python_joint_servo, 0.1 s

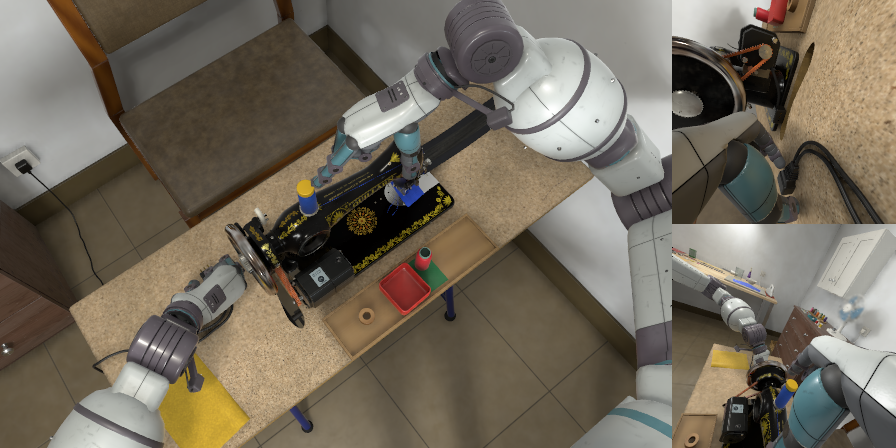R joints 87 51 -24 114 102 -85 -11, 641 -192 1069, -4 24 -97, 41 89 20, 84, tips 21 -13 152, 22 129 153, 9 54 93. L joints 95 50 -76 112 53 -37 -36, 769 80 779, 68 1 -74, -1 100 1, 28, tips 21 -25 153, 22 -91 154, 8 -54 93. Torso joints 331. Base. Camera 324 61 1800, 35 -21 -91, -59 -81 -3
right.servo_j([1.522, 0.894, -0.420, 1.982, 1.772, -1.483, -0.188])
right.gripper.move(0.084)
right.move_thumb(0.021, -0.013, 0.152)
right.move_index(0.022, 0.129, 0.153)
right.move_middle(0.009, 0.054, 0.093)
left.servo_j([1.650, 0.881, -1.327, 1.962, 0.922, -0.639, -0.629])
left.gripper.move(0.028)
left.move_thumb(0.021, -0.025, 0.153)
left.move_index(0.022, -0.091, 0.154)
left.move_middle(0.008, -0.054, 0.093)
torso.move(0.331)
base.move(0.000, 0.000, 0.000)

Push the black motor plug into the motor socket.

right.servo_j([1.449, 0.910, -0.335, 1.983, 1.786, -1.477, -0.182])
right.gripper.move(0.070)
right.move_thumb(0.021, -0.001, 0.153)
right.move_index(0.021, 0.121, 0.155)
left.servo_j([1.652, 0.881, -1.326, 1.964, 0.921, -0.643, -0.627])
left.gripper.move(0.022)
left.move_thumb(0.021, -0.029, 0.153)
left.move_index(0.022, -0.087, 0.154)
torso.move(0.329)
